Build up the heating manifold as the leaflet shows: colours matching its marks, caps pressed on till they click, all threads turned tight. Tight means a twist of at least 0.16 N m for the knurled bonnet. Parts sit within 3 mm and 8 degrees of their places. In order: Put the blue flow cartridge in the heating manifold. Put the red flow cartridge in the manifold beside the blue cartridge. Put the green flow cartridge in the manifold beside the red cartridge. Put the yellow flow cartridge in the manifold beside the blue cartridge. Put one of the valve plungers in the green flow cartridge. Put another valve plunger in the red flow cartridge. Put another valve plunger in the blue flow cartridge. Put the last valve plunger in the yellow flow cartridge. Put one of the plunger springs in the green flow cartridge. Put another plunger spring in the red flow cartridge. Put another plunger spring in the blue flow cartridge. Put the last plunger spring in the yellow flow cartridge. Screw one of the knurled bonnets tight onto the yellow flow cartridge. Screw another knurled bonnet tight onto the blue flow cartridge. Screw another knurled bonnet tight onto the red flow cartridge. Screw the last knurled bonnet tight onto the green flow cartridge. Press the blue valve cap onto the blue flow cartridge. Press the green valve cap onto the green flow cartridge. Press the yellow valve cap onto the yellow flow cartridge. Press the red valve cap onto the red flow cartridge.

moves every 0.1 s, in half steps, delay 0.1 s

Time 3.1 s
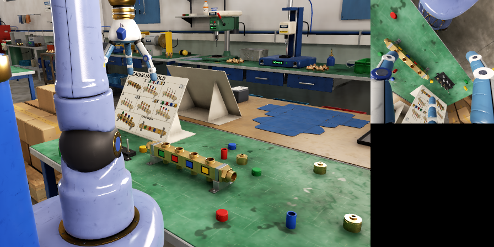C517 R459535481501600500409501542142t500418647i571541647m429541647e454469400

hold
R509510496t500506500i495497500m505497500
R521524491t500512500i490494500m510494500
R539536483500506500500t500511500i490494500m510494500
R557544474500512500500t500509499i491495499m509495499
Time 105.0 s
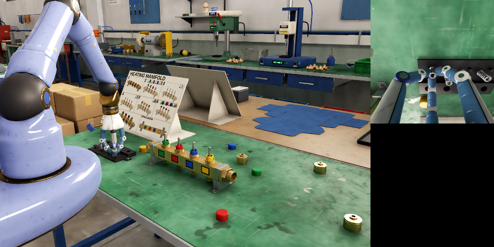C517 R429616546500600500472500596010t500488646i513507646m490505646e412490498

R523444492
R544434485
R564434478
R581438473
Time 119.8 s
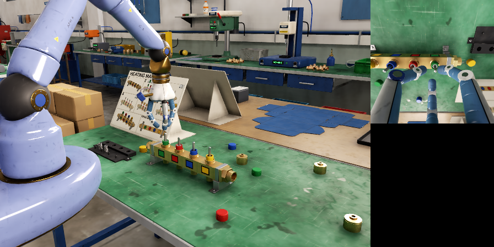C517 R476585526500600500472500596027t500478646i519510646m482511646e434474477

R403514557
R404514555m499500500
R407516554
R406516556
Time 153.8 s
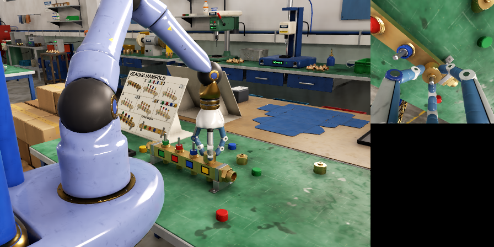C517 R517600493499600500579500438034t500475646i521511646m478513646e461483470

R499498502501606498500
R502498501500606500500
R502498501500606500500
R502498501500604500500e472528521
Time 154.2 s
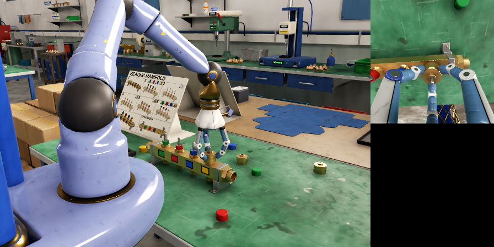C517 R517600492500600500511500401034t500475646i521511646m478513646e454488475

R502498501501598498500
R502498501501562498500
R502498501500522500500
hold
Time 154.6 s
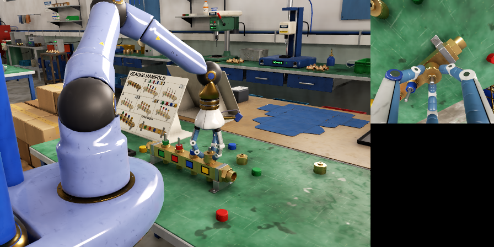C517 R516600492500600500456500410034t500475646i521511646m478513646e450493479

Ri486490493m513488493
R500500500500500500500
hold
hold
hold
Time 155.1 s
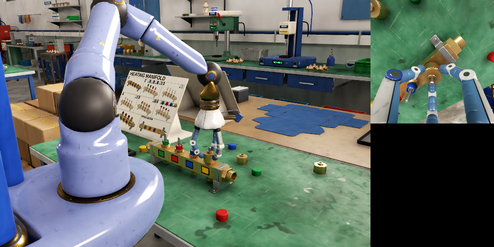C517 R516601492500600500455500411034t500475646i521511646m478513646e450493479

R500498500500500500500
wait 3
Ri486491494m513489494
R502498501500494500500t500506498i493496497m506494497
R502498501500488500500t500499500i500499500m500500501
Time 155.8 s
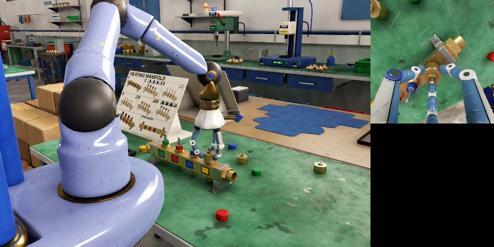C517 R516600492500600500454500411034t500475646i521511646m478513646e450493479

R502498501501478498500i501500500m499500500
R502498501500462500500t500498500i502500500m499501500
R500500500500432500500t500498500i502500500m499501499
R498500499500406500500t500497500i502500499m499501499
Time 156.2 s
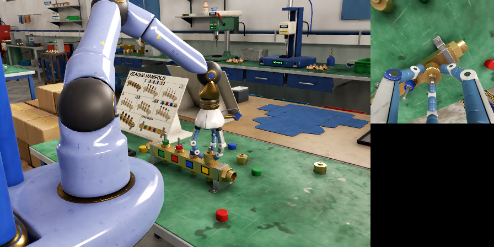C517 R517600493500600500471500404038t500473646i523513647m476513647e451492478

R499500497500396500500t500499500e520478484
R498500499500394500500t500499500i503502500m499501500
R498500499500394500500t500499500
R498498499500394500500m499501501
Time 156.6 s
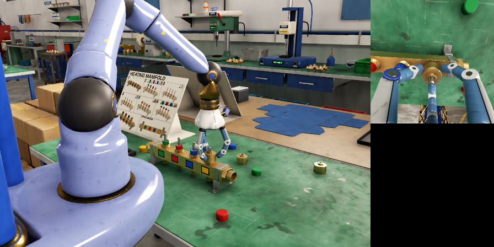C517 R516600492500600500544500410042t500471646i525514646m475514646e456487474

R498498499499396502500t500499501m499501501
R498500499499396502500
R500500500500394500500t500499500i501501500m499500500
R501500498500394500500
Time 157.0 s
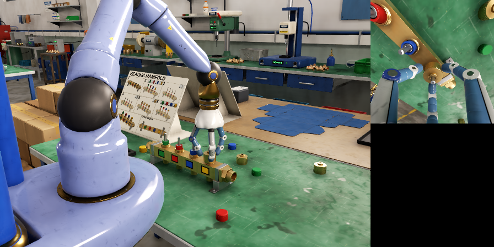C517 R516600492500600500595500468045t500470647i526515646m474516647e462482469

R500500500500394500500e524488481
R500498500500394500500
R498500499499394502500
R500500500499396502500
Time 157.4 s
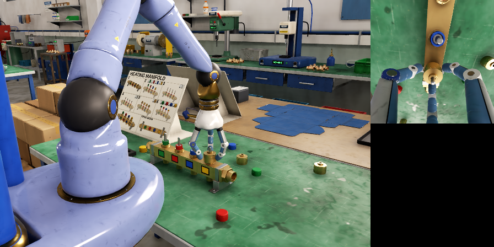C517 R516600492501600500588499547047t500469646i527516646m473515647e468478464

R500500500500394500500
R500498500500394500500
R500498500499396502500
R500500500499396502500e525496484
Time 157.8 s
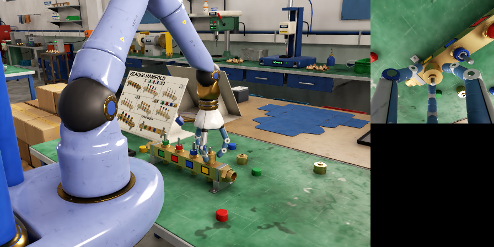C517 R516600492501600500528500596047t500469646i527516646m473515647e474476459

R500500500501394503500
R498500499502394501500
R500500500500394500500
R500500500500394500500
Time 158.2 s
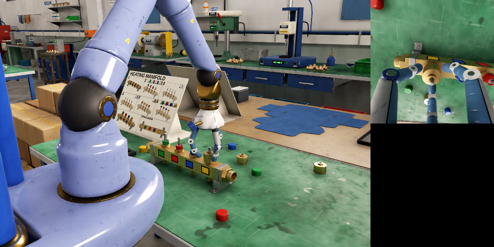C517 R516600492500600500451500587047t500469646i527516646m473515647e480475455

R500500500500394500500
R498500499502402501500e520500484
R498500499502440501500
R500498500500478500500
